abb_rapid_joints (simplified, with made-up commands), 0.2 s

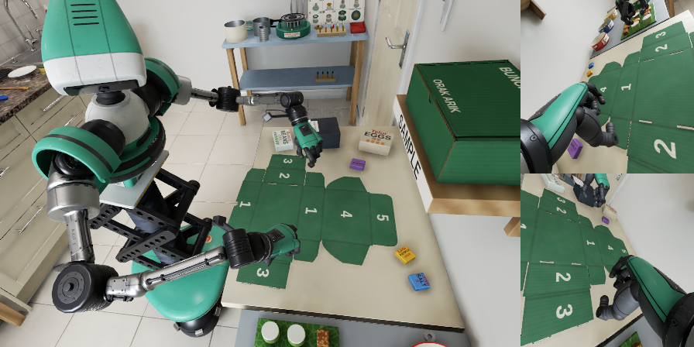R joints 57 56 -41 92 92 -64 -34, 574 -235 104, 5 10 -99, 57 81 11, 25, tips 16 20 106, 16 75 107, 6 44 75, -10 40 66, -21 39 60. L joints 59 35 -39 88 73 -68 -25, 606 117 101, 6 -11 -99, -56 82 -12, 25, tips 16 -19 107, 16 -74 107, 6 -43 74, -10 -40 66, -21 -39 59. Torso joints 192. Base. Camera 681 -636 784, -23 69 -69, 97 20 -11
T_ROB_R: MoveAbsJ [57.4,56.3,-41.2,91.9,91.9,-63.8,-34.4], v10, fine, tool0;
T_ROB_R: g_MoveTo 24.6;
T_ROB_R: Set_thumb [16.4,19.5,106.3];
T_ROB_R: Set_index [16.4,74.6,107.4];
T_ROB_R: Set_middle [6.3,43.7,74.5];
T_ROB_R: Set_ring [-9.7,39.7,66.1];
T_ROB_R: Set_little [-21.3,39.0,59.6];
T_ROB_L: MoveAbsJ [59.0,35.2,-38.9,87.5,72.9,-68.5,-25.3], v10, fine, tool0;
T_ROB_L: g_MoveTo 24.6;
T_ROB_L: Set_thumb [16.3,-19.2,106.5];
T_ROB_L: Set_index [16.3,-74.4,107.4];
T_ROB_L: Set_middle [5.9,-43.2,74.4];
T_ROB_L: Set_ring [-9.7,-40.1,66.0];
T_ROB_L: Set_little [-21.1,-39.1,59.3];
Set_torso [191.5];
Set_base [0.0,0.0,0.0];

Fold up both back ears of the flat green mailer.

T_ROB_R: MoveAbsJ [62.5,45.8,-43.0,78.5,92.8,-68.1,-47.1], v300, fine, tool0;
T_ROB_R: Set_thumb [16.4,19.8,106.3];
T_ROB_R: Set_index [16.4,75.0,107.7];
T_ROB_R: Set_middle [5.8,43.7,74.2];
T_ROB_R: Set_ring [-9.7,39.8,66.0];
T_ROB_R: Set_little [-20.7,39.1,60.0];
T_ROB_L: MoveAbsJ [61.5,33.6,-37.4,75.9,81.4,-71.9,-44.2], v300, fine, tool0;
T_ROB_L: g_MoveTo 24.8;
T_ROB_L: Set_thumb [16.1,-19.4,106.5];
T_ROB_L: Set_index [16.2,-74.6,107.4];
T_ROB_L: Set_middle [6.3,-43.4,75.0];
T_ROB_L: Set_ring [-9.7,-40.7,66.1];
T_ROB_L: Set_little [-20.7,-39.1,60.0];
Set_base [-0.1,0.0,0.0];
